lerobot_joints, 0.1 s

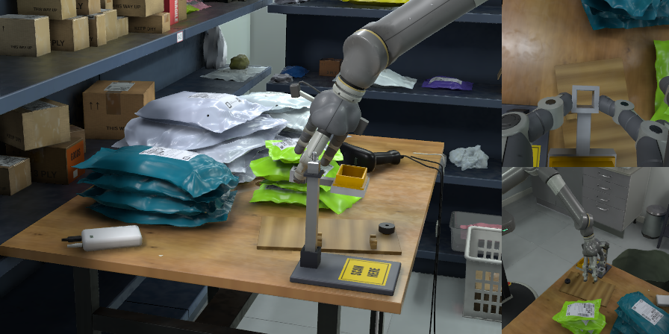R joints -65 54 -45 92 41 32 69, 674 357 158, 44 6 -90, 23 -97 4, 26, tips 0 -26 175, 30 97 175, 0 23 177, -30 104 173. Torso joints 815. Camera 57 1751 639, 45 -84 -30, -88 -47 1
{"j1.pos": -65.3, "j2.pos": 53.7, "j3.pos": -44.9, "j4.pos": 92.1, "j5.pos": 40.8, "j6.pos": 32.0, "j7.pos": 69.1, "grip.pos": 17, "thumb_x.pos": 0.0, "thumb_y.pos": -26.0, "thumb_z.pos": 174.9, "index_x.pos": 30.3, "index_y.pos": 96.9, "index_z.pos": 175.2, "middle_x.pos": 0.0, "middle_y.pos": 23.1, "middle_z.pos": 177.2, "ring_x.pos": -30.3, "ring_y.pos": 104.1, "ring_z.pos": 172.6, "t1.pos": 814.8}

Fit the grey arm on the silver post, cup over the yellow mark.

{"j1.pos": -72.0, "j2.pos": 51.4, "j3.pos": -51.9, "j4.pos": 91.1, "j5.pos": 33.8, "j6.pos": 40.4, "j7.pos": 74.6, "grip.pos": 7, "thumb_x.pos": 0.0, "thumb_y.pos": 1.6, "thumb_z.pos": 163.2, "index_x.pos": 30.3, "index_y.pos": 94.2, "index_z.pos": 176.2, "middle_x.pos": 0.0, "middle_y.pos": -18.9, "middle_z.pos": 155.5, "ring_x.pos": -30.3, "ring_y.pos": 103.6, "ring_z.pos": 172.3, "t1.pos": 814.8}
